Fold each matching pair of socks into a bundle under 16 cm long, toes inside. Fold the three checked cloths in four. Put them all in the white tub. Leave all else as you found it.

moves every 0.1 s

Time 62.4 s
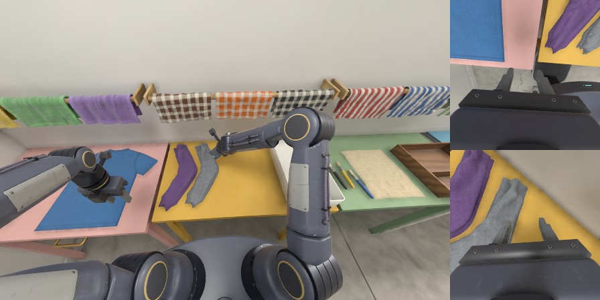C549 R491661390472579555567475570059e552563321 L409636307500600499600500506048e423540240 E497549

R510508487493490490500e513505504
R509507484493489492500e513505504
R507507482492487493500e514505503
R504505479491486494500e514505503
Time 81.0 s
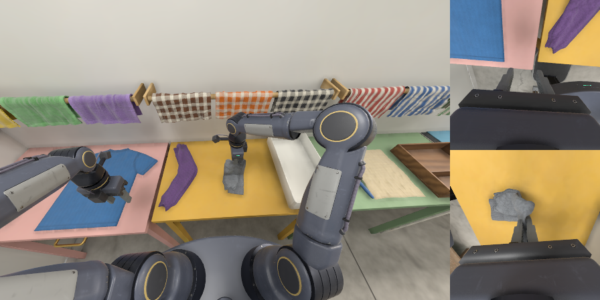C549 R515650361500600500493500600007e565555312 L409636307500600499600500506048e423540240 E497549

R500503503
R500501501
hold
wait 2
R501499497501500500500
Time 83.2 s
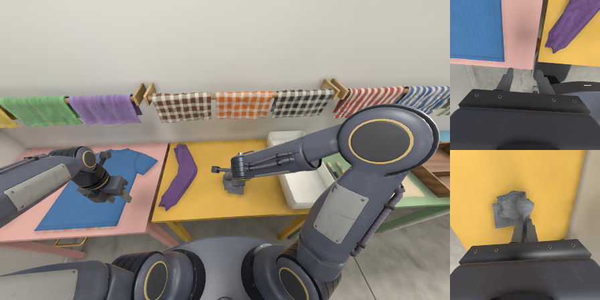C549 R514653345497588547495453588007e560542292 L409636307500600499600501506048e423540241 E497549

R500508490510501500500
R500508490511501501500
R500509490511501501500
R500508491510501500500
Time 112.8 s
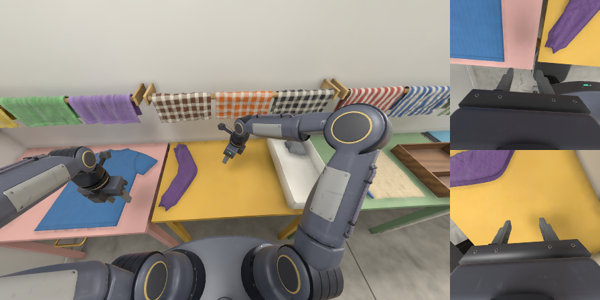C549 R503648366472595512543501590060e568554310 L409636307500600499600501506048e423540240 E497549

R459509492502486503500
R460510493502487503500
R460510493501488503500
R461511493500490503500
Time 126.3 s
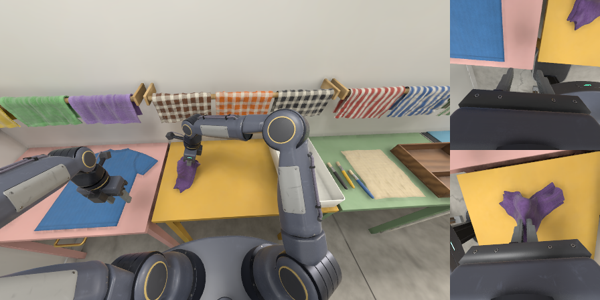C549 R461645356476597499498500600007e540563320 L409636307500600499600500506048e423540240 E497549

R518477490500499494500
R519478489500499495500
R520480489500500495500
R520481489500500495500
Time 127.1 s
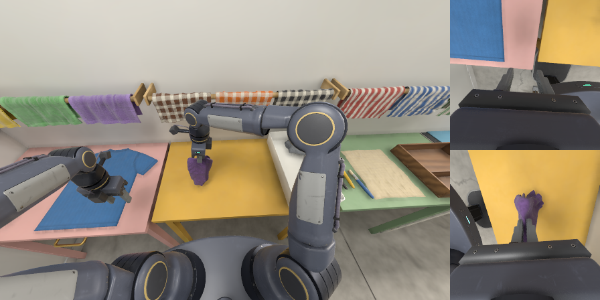C549 R477629348489599499497500600007e549551309 L409636307500600499600500506048e423540240 E497549

R523483487500499496500
R524484486500499496500
R524485486500499497500
R525486485500499497500
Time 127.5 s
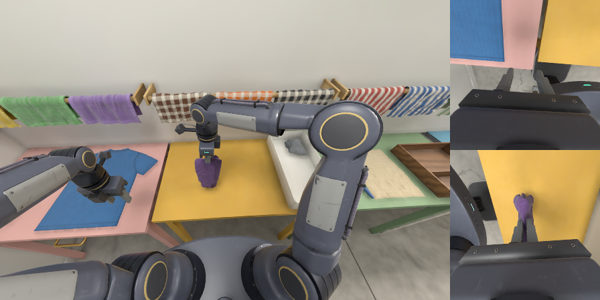C549 R487622342494600499495500600007e555547302 L409636307500600499600500506048e423540240 E497549

R525489485500499496500
R525491484500499496500
R524494484500499497500
R524496483500500498500
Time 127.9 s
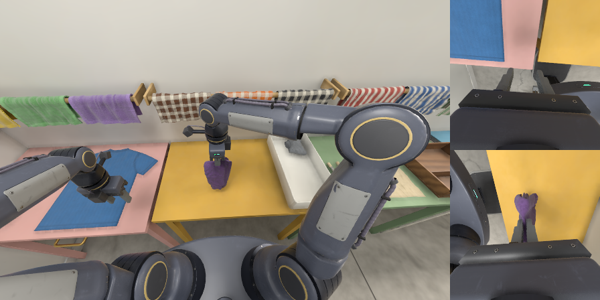C549 R497619336499600500494500600007e562543295 L409636307500600499600500506048e423540240 E497549

R523499483500500498500
R523500483
R520502484
R518502486
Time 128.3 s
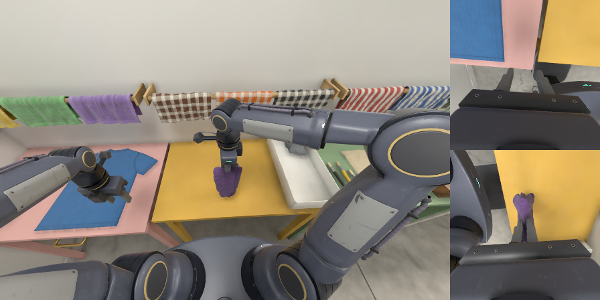C549 R505619331501600500494500600007e568541287 L409636307500600499600500506048e423540240 E497549

R513502489
R508501493
R504501496
hold
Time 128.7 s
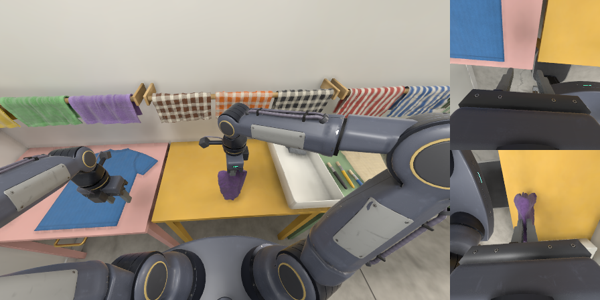C549 R509620327501600500494501600007e571540283 L409636307500600499600500506048e423540240 E497549

hold
hold
R500501500
R500504501
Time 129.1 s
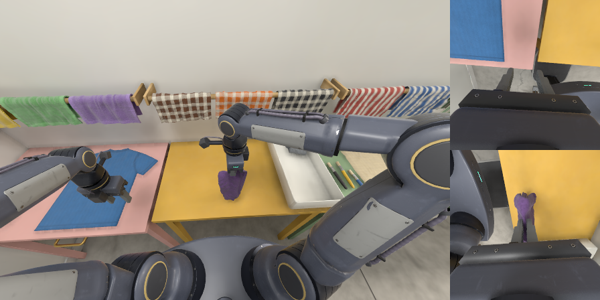C549 R509620327501600499494501600007e570540284 L409636307500600499600500506048e423540240 E497549

R500508503
R500510505501500501500
R500511507
R500509509
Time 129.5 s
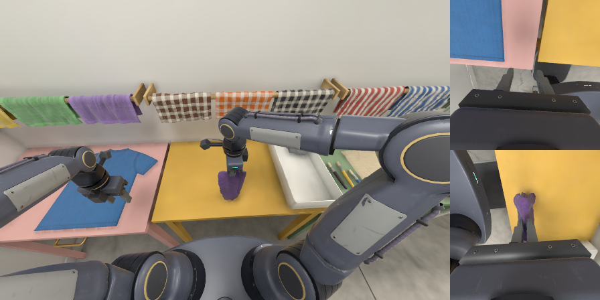C549 R509624329500600500494500600007e570541286 L409636307500600499600500506048e423540240 E497549

R500507512
R499505514
R499504515
R500503516
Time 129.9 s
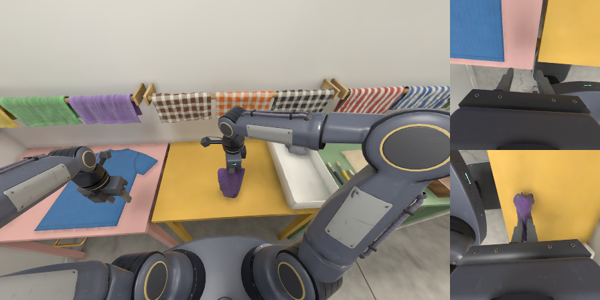C549 R509627335500600500494500600007e568542291 L409636307500600499600500506048e423540240 E497549

R500504516
R500505516
R499506514
R500507513
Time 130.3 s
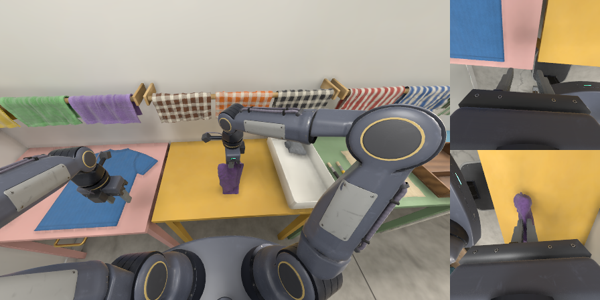C549 R508629342500600500494500600007e566544296 L409636307500600499600501506048e423540240 E497549

R500509512
R500510512
R500511512
R500511512
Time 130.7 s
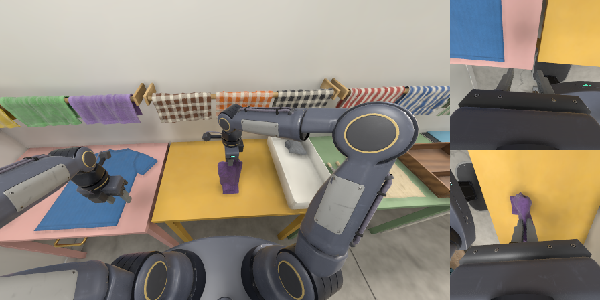C549 R508634348500600500494500600007e564547301 L409636307500600499600500506048e423540240 E497549

R500511511
R500511511
R500511512
R500511512
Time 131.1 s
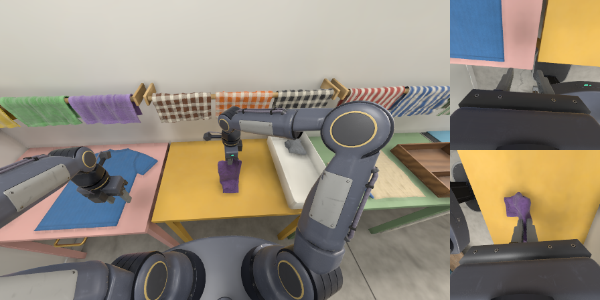C549 R508639353500600500494500600007e562549305 L409636307500600499600500506048e423540240 E497549

R499511511
R499510511
R500511511
R501511511
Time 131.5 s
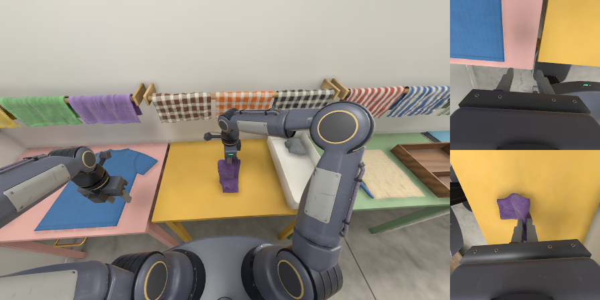C549 R507643358500600500494500600007e560553310 L409636307500600499600500506048e423540240 E497549

R500511511
R500510511
R500510509
R500509508
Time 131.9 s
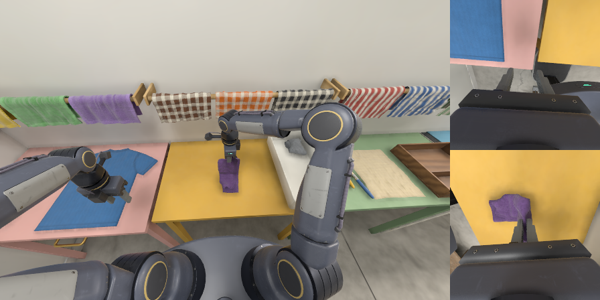C549 R507648363500600500494500600007e559556314 L409636307500600499600500506048e423540240 E497549

R500506505
R500503503
hold
hold
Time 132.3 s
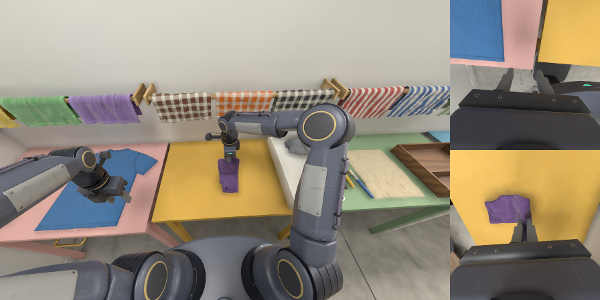C549 R507650364500600500494500600007e558557316 L409636307500600499600500506048e423540240 E497549

hold
R501499498501500500500
R501499496503500500500
R501499492505500501500
R501499489507500501500
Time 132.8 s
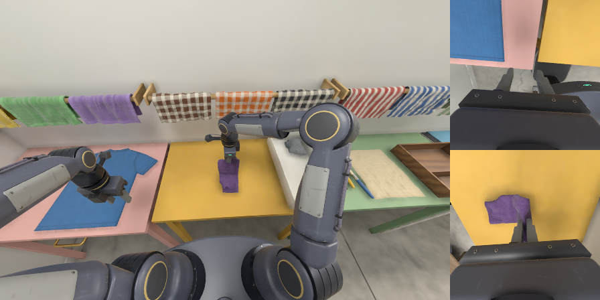C549 R507650363500600504494496600007e559555313 L409636307500600499600500506048e423540240 E497549

R501500488508500501500
R502500488509500500500
R502500487509500500500
R501500487509500500500
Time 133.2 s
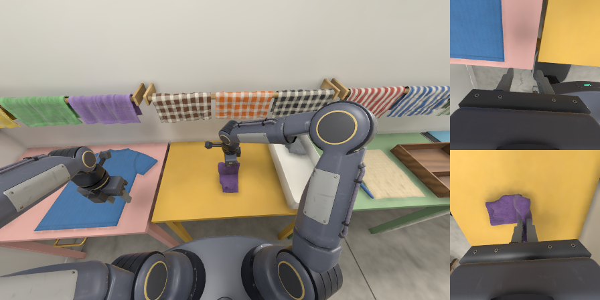C549 R507650358499599516494484598007e559550307 L409636307500600499600500506048e423540240 E497549

R501500487510500501500
R501500488510500501500
R502500488509500500500
R501501488509500500500
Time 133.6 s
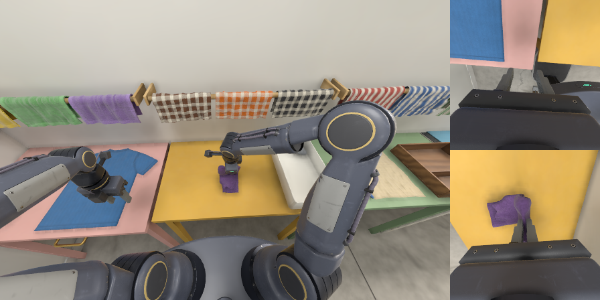C549 R508651354498596529494470595007e558546301 L409636307500600499600500506048e423540240 E497549

R501502488509500501500
R501502488509500501500
R501503488509500500500
R501505489509500500500
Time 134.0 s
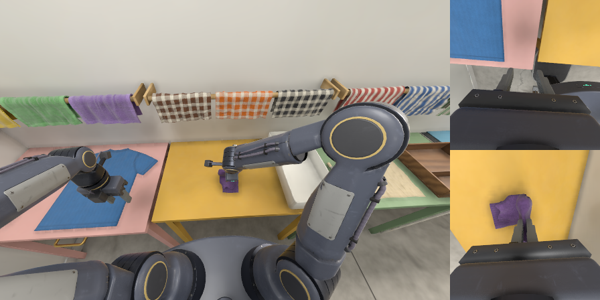C549 R508652349498591542494458591007e555543295 L409636307500600499600500506048e423540240 E497549

R501506489509500501500
R501507489509500501500e488497495
R501507489509500501500
R501508489509500500500
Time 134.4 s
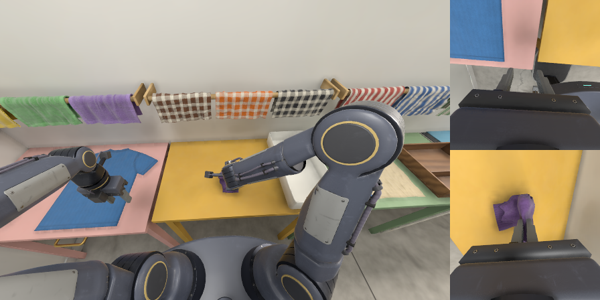C549 R508655345496585553495447585007e550541293 L409636307500600499600501506048e423540240 E497549

R502508489509501500500
R501508490509501501500
R501508490507500501500
R500508490506500501500
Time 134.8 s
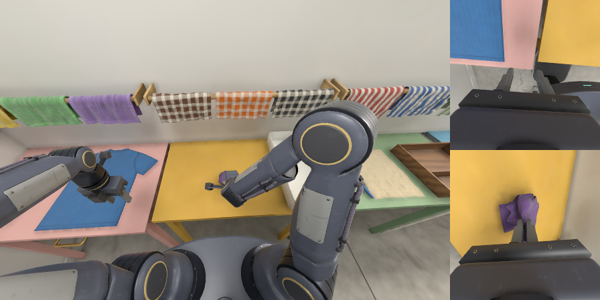C549 R508659340496578562495437578007e543543295 L409636307500600499600500506048e423540240 E497549

R501508490506500500500
R501508490506500500500
R500508490506500500500
R500509491506500501500
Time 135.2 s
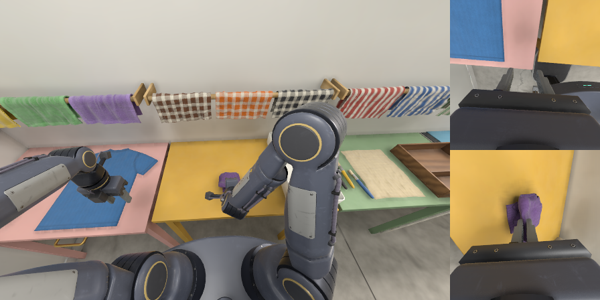C549 R508663336496573569495431572007e536546299 L409636307500600499600500506048e423540240 E497549

R501510491505500501500
R501510491503500500500e478512508
R500509492502500500500e480511506
R500508494e484510506
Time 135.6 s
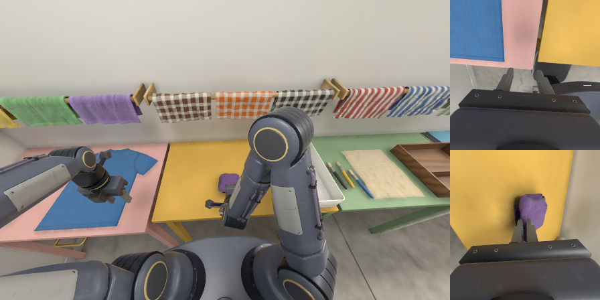C549 R508667333496569572496428569007e527551303 L409636307500600499600500506048e423540240 E497549

R501506495501500500500e490508505
R501504497501500500519e493506503
R501502498
hold
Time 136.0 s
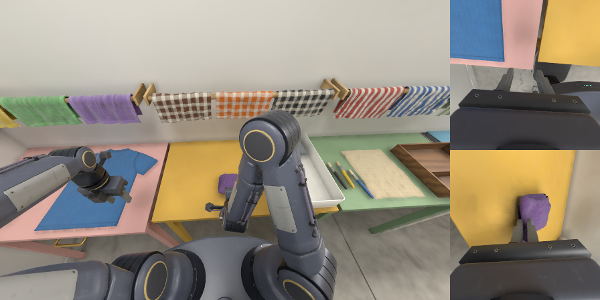C549 R508669332496568573496427568015e524554304 L409636307500600499600500506048e423540240 E497549

hold
hold
hold
R501499496498501500500
R502499492496501500500
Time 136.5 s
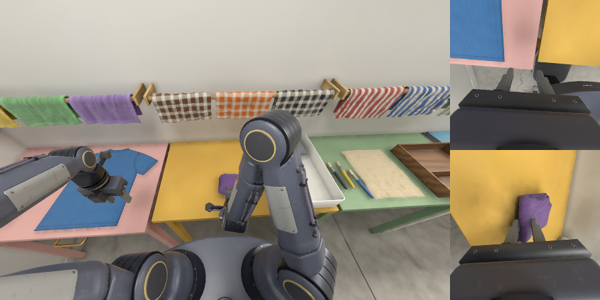C549 R508669331496570572496428569026e524553304 L409636307500600499600500506048e423540240 E497549

R502497487493502500500
R503496484490505500506
R502493487489508500500
R501491492489510501513
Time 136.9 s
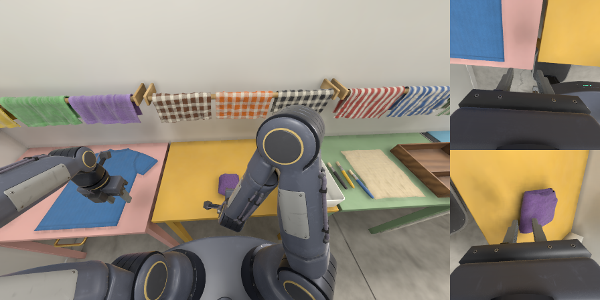C549 R509667326502579562503438579037e531548299 L409636307500600499600500506048e423540240 E497549

R501488496489511501500
R501486498489512501507
R501486498490513502500
R501488497490513502500
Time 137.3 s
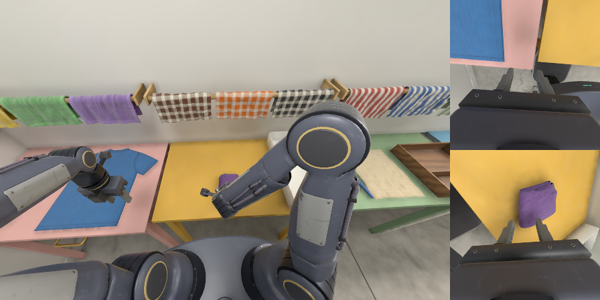C549 R509662325509587548519451585046e541543293 L409636307500600499600500506048e423540240 E497549

R501490497493513504500
R501492499496514505505
R501494500498515506500
R501494501498515507503
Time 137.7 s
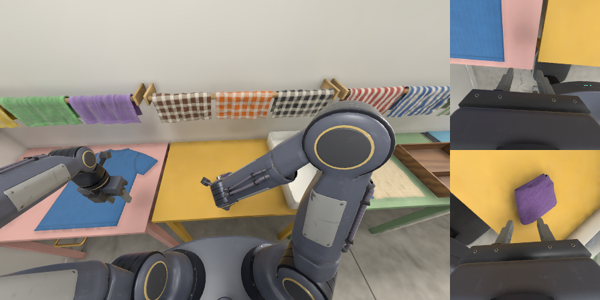C549 R509659325512591540539459582054e546541292 L409636307500600499600500506048e423540240 E497549

R501494501498514507500
R501494502498515506503
R501495502499515506500
R501495502499514506500
